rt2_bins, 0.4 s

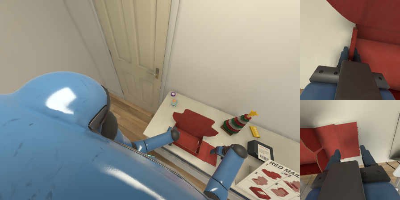R 479 -285 72, 7 2 -100, 13 -99 -1, 64. L 466 73 23, 49 14 -86, 12 -99 -10, 17. Base. Camera 82 45 913, 48 36 -80, 60 -80 0

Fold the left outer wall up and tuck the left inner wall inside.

0 135 117 105 126 138 128 80 128 128 128 128 128 128 233 128 128 128
